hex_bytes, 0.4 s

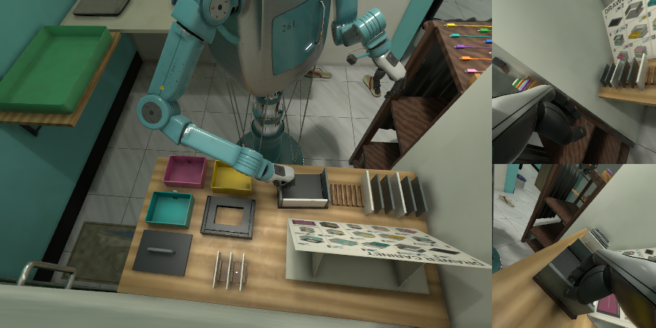R 72 809 362, 0 100 0, 100 0 5, 2, tips 15 37 125, 21 55 125, 4 54 125. L 414 650 610, 10 99 -2, -80 9 59, 16, tips 15 -31 124, 21 -62 125, 4 -62 125. Base. Camera 878, -5 88 48, 100 6 0

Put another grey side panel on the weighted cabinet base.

800800800800800800E8180378881B80285E8137FD85D81A800800800800800800D45800800800800800800800800800800800800
